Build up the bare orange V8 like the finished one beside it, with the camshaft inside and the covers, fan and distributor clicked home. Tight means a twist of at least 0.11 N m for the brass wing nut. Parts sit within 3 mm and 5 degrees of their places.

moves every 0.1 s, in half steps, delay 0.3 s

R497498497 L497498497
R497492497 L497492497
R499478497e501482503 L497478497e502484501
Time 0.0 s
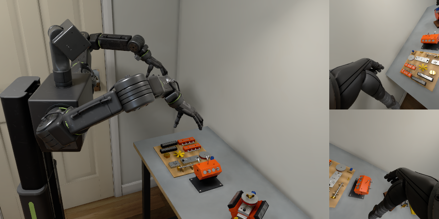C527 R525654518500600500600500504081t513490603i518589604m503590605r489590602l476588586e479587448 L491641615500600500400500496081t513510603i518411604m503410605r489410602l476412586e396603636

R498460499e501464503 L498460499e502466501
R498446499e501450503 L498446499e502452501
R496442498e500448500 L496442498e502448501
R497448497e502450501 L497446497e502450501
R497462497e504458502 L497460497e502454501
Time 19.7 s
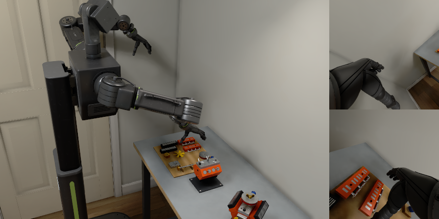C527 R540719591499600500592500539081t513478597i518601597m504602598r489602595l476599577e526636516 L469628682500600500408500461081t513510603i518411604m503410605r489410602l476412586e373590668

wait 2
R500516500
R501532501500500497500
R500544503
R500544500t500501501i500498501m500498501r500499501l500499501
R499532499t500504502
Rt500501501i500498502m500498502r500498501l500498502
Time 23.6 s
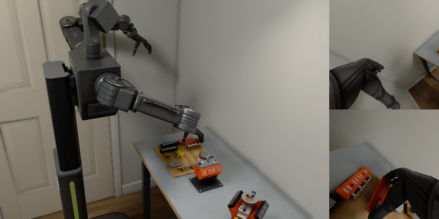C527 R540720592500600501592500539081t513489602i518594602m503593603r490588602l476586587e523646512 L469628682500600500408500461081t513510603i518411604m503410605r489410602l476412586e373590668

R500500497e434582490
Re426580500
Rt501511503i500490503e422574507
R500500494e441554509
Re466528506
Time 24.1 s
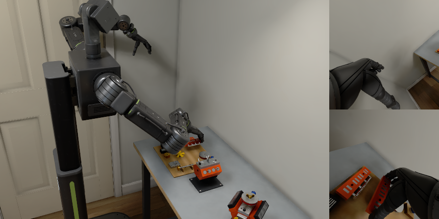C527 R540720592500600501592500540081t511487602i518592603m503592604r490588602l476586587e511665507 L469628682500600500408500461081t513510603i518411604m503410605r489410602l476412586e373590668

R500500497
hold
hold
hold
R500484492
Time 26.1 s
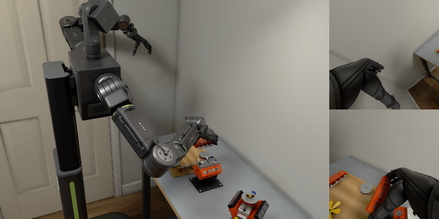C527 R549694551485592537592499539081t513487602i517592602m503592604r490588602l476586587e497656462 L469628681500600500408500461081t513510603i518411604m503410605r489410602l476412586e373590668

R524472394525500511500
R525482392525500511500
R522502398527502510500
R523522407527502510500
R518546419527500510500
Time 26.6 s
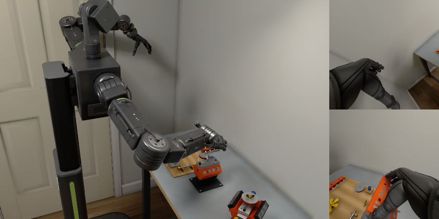C527 R554686531478582552592500540081t512487602i518592603m503592604r490588602l476585587e491635446 L469628681500600500408500461081t513510603i518411604m503410605r489410602l476412586e373590668

R514562432524500510500
R506566455520500508500
R499560476514500506500
R493544499
R490530510
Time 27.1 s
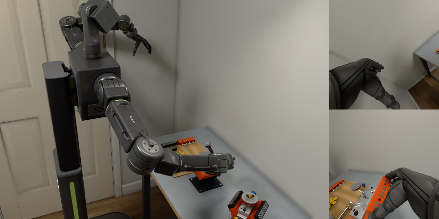C527 R559693510472567568592499539081t512487602i518592603m503592604r490588602l476585587e486638444 L469628681500600500408500461081t513510603i518411604m503410605r489410602l476412586e373590668

R492514511
hold
R497500503
hold
hold
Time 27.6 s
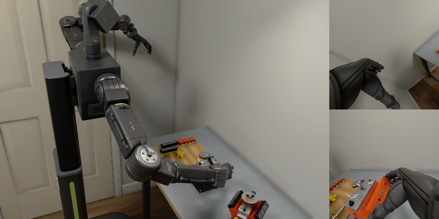C527 R558701510470563571592499539081t512487602i518592603m503592604r490588602l476585587e484648448 L469628681500600500408500461081t513510603i518411604m503410605r489410602l476412586e373590668

R497500503504500501500
R496504504508502503500t500510502i499489503
R496506507508502503500
R494506508507502504500t500507501i499491502m500496501
R494506508t499504501i499493503
R494508508t499502500i500494503m501497501
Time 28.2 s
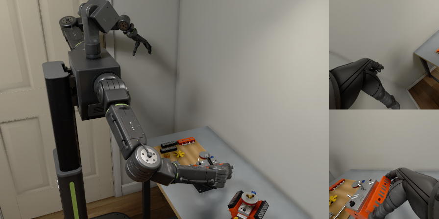C527 R558702511470562573592499539081t513488602i518593603m503592604r490588602l476585587e484649448 L469628681500600500408500461081t513510603i518411604m503410605r489410602l476412586e373590668

R494508508i500492503m501496501
R494508508t499509502i500490503m500495501
Rt499512503i499489503m500494501
Rt500512503
R497500500
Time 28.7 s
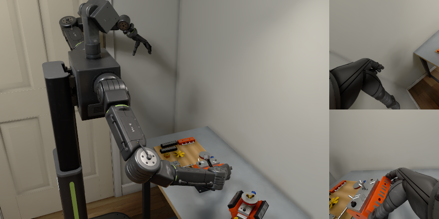C527 R557703513470559575593500538081t513487602i518593603m504593604r490588602l476585587e484651449 L469628681500600500408500461081t513510603i518411604m503410605r489410602l476412586e373590668

hold
hold
hold
R496504504501500499500
R494510511503500500500
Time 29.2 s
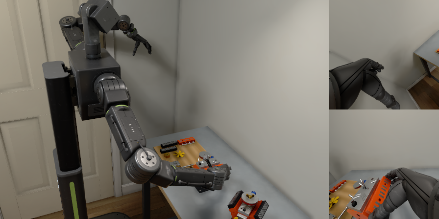C527 R557704514470559575593500538081t512487602i517592603m503592604r490588602l476585587e484652450 L469628681500600500408500461081t513510603i518411604m503410605r489410602l476412586e373590668

R493514513
R493512513
R494508508
hold
hold
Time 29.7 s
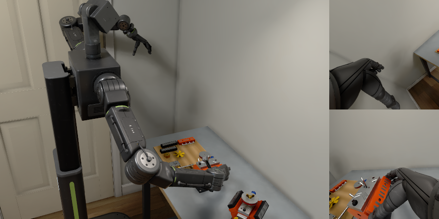C527 R556706515470558576593499538081t512487602i517592603m503592604r490588602l476585587e484654451 L469628681500600500408500461081t513510603i518411604m503410605r489410602l476412586e373590668

Rt500509502i500492503m500496501l501499501
Rt500503501i500497501m500498500l500500501
Rt500499500i500500499m500500499r500501500l500501500
R499498499t500498499i500501499m500501499r500502500l500502498
R504488487t500498499i500502499m500502499r500503500l500503498
R508476475t500498499i500502499m500503499r500503499l500504497
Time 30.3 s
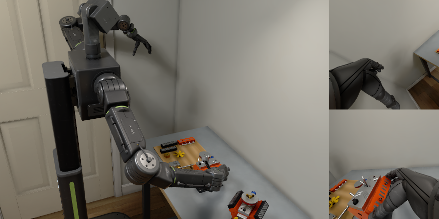C527 R556707516469558576593499538081t512487602i517593602m503593604r490588602l476585587e483655451 L469628681500600500408500461081t513510603i518411604m503410605r489410602l476412586e373590668

R507462470t500495497i500505497m500506497r500507497l499509494e503470483
R503452477t499494496i500506496m500506496r500509495l500508494e503460477
R496430493i500505497r500509494e500444469
R487412510l500505496e499430465
R479392524t501499499r500503498e496418462
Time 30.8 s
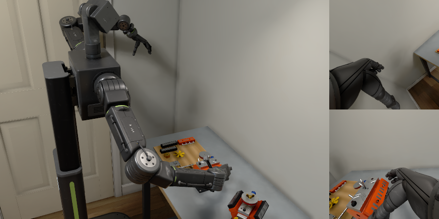C527 R557704513470558575593499538081t512483600i517596601m503596602r489592601l477588585e484652450 L469628681500600500408500461081t513510603i518411604m503410605r489410602l476412586e373590668

R475380531l500503497e489424466
R472376534l500501499e489428472
R475384531e486438477
R479406524e489460486
R486432514e489480492
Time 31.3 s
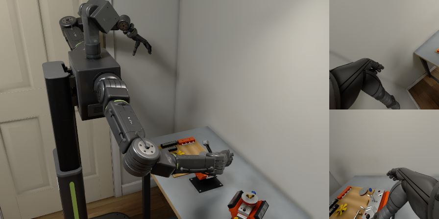C527 R555684515470558575593499537081t512479597i517601598m503601599r489601595l476597579e483637442 L469628681500600500408500461081t513510603i518411604m503410605r489410602l476412586e373590668

R492462506e493494496
R494482500e494498497
hold
hold
hold
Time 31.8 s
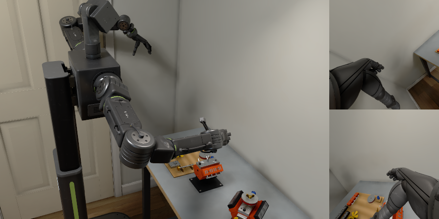C527 R551665520470558575593499538081t512479597i517601598m503601598r489601596l477596579e481628439 L469628681500600500408500461081t513510603i518411604m503410605r489410602l476412586e373590668

B500499499
B502493492
B504481480
B507468465
B509456453
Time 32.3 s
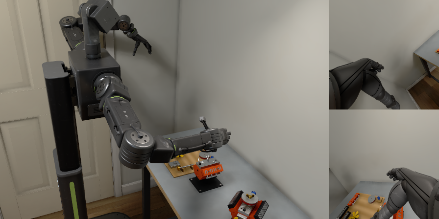C527 R551665519470558576593499537081t512479597i517601598m503601598r489601596l477596579e480628439 L470628681500600500408500461081t513510603i518411604m503410605r489410602l476412586e373590668

B510448444
B511443440
B511443439
B510446442
B509453449
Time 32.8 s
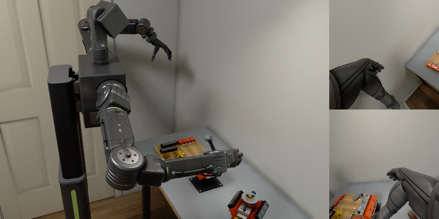C527 R555665485480558579597500524081t512479597i517601598m503601598r489601596l477596579e474628415 L497628657500600500403500474081t513510603i518411604m503410605r489410602l476412586e400590657

B507462459
B505474472
B503488487
hold
hold
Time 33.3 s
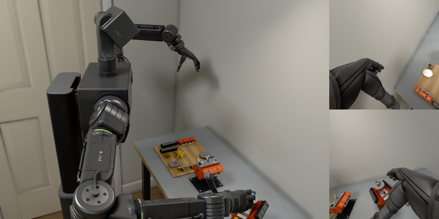C527 R553665431498558582600499503081t512479597i517601598m503601598r489601596l477596579e460628382 L533627611500600500400500495081t513510603i518411604m503410605r489410602l476412586e435590634

hold
hold
hold
hold
hold
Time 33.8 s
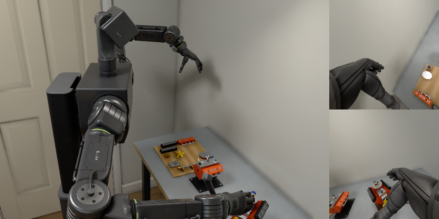C527 R552665430499558581600499502081t512479597i517601598m503601598r489601596l477596579e458628379 L534628611500600500400500496081t513510603i518411604m503410605r489410602l476412586e439590632

hold
hold
hold
Li501500500r500513501l500504502
Li502500500m501500500r500537494l502524506
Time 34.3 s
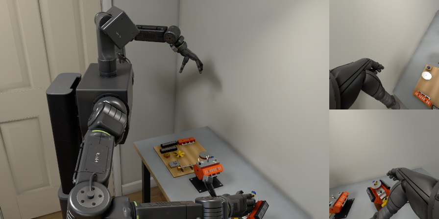C527 R553665429499558581600499502081t512479597i517601598m503601598r489601596l477596579e458628379 L534628609500600500400500497081t513510603i518411604m503410605r489410602l476412586e439590631

Lm502500500r502553471l505549493
Lr502542456l506550469
Ll504530462
Lr501504482l501508471
hold
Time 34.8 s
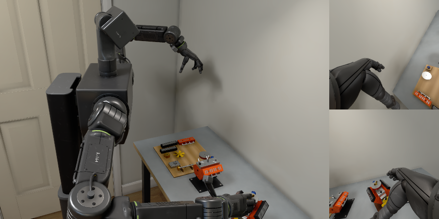C527 R553665429499558581600499502081t512479597i517601598m503601598r489601596l477596579e458628379 L534628609500600500400500497081t513510603i520411604m505411605r490457587l479450588e439590631

Lr500500496l500499495
L499504497502502501500r500499496
L506522492504510502500
L514550482508522506500
L523586469514538508500e556556523
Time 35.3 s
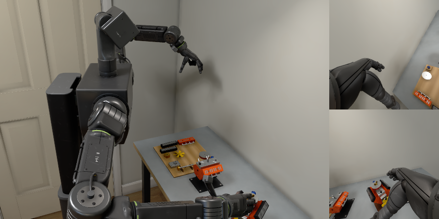C527 R553665429499558581600499502081t512479597i517601598m503601598r489601596l477596579e458628379 L534628609500600500400500497081t513511603i520411604m505411605r492467558l482467551e439590631

L527618453517552510500
L527644433518564508500
L521664413517574506500
L510676393514580502500
L496678376512580497500e561678481
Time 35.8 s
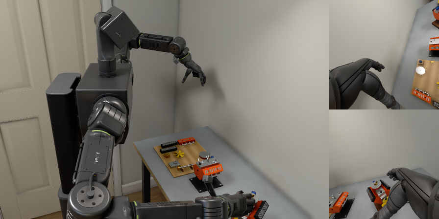C527 R553665429499558581600499502081t512479597i517601598m503601598r489601596l477596579e458628379 L539644603495599509402493521081t513511603i520411604m505411605r492466556l482467550e448598635

L482668363509576491500e539688462
L469652357505570485500e514688443
L461628358500562480500e491676426
L457604365498552479500e475656419
L457578380496540481500e463632416
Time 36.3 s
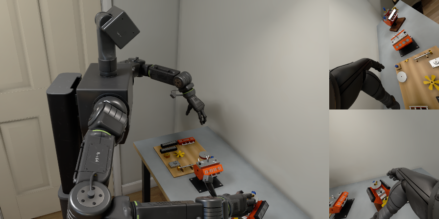C527 R553665429499558581600499502081t512479597i517601598m503601598r489601596l477596579e458628379 L540682578505598520430489571081t513511603i520411604m505411605r492466556l482467550e463633634

L461556401497530483500e461604421
L469538427498520486500e463576435
L478524451498512490500e473548453
L487512475e484526473
L493504490499502497500
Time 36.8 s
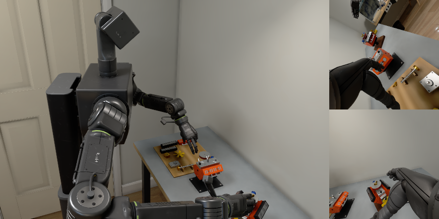C527 R553665429499558581600499502081t512479597i517601598m503601598r489601596l477596579e458628379 L532702551525596514458498591081t513511603i520411604m505411605r492466556l482467550e459666617

hold
hold
hold
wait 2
L498498504
hold
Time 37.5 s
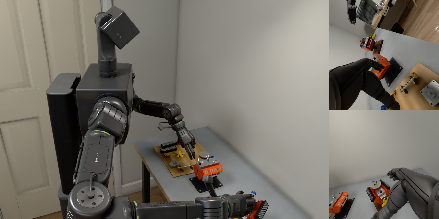C527 R553665429499558581600499502081t512479597i517601598m503601598r489601596l477596579e458628379 L530705546529595512461500592081t513511603i520411604m505411605r492466556l482467550e455672611

L497498503
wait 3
L499506502t500497501i500506501m500503500
L499512502t500491501i500512501m500509500
L497518501t500488501i500514501m500512500
L497520501t500489500i500512500m500512500
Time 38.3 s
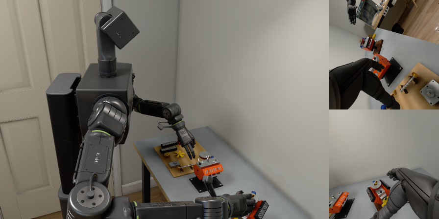C527 R553665429499558581600499502081t512479597i517601598m503601598r489601596l477596579e458628379 L530705547529595512461500592081t513511603i520411604m505411605r492466556l482467550e455672611

L497520501t500489500i500511500m500512500
L499520502t500488500i500511500m500512500
L499518502t500486500i500511500m500512500
L499520502t500488500i500512500m500512500
L497520501t500490500i500506500m500511500
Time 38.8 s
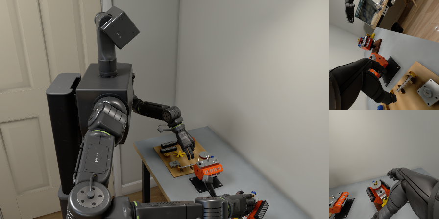C527 R553665429499558581600499502081t512479597i517601598m503601598r489601596l477596579e458628379 L530709547529595512461500592053t513495605i520431606m505427605r492466556l482467550e454673611

L497518501t500497500i500505500m500505500
L497518501t500497500m500504500
L497520501t500497499i500503499m500502499
L497520501t501482495i499510497m500510497r500500498l501500498
L499518502t500497500i500501500m500501500r500501500l501500500
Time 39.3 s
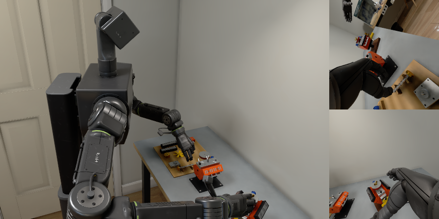C527 R553665429499558581600499502081t512479597i517601598m503601598r489601596l477596579e458628379 L530713547529595512461500592026t513481605i520443606m505442605r492466556l482467550e453673610

L499512502t501487496i499506498m500506498r500500499l500500499
Lt499507502i501494501m500495501r500500501l500500501
Lm500496501
hold
Lt500504501
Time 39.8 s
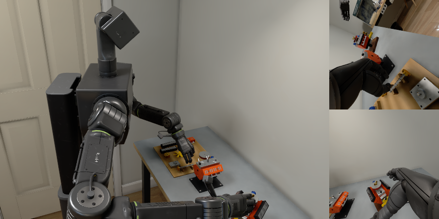C527 R553665429499558581600499502081t512479597i517601598m503601598r489601596l477596579e458628379 L530717547529595512461500592008t513469602i519449604m505448604r492466555l482467549e452674609

L497502501
L497514501
L497530501
L499540502
L499540502t500499500i500501500m500501500
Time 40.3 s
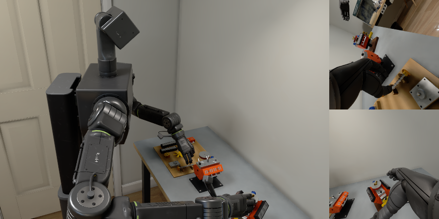C527 R553665429499558581600499502081t512479597i517601598m503601598r489601596l477596579e458628379 L530717547529595512461500592021t512477604i520444605m505444605r492466555l482467550e452674609

L497528501t500495499
L497514501t500497500m500502500
L497506501t500499500i500499500m500501500
Lt501496499i500502500m500503499r500500499l500500499
L499502502503500499500t500498500i500504500m500504500r499500500l500501500
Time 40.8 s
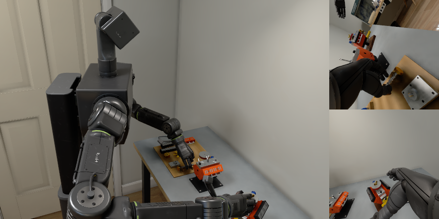C527 R553665429499558581600499502081t512479597i517601598m503601598r489601596l477596579e458628379 L530725547529595512461500592018t513475604i520444605m505444605r492466555l482467550e451675607

Lt500497500m500504500r500500501
Li500504501m500504501r500500501
Lt500497500i500504500m500504500
Lt500497500i500505500
Lt500497499i499502499m500502499r500500499l500499500
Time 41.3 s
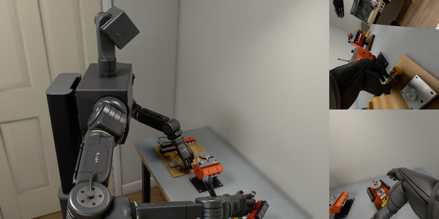C527 R553665429499558581600499502081t512479597i517601598m503601598r489601596l477596579e458628379 L530725547529595513461499592011t513472604i520448605m505449605r491466556l482468550e451676607

Lt500494498i499503499m500503499r500500497l501500498
L497496501i499502499
L497482501t501494498i500503499m500503499l501500498
L497466501r500500498l501500498
L497454501r500500498
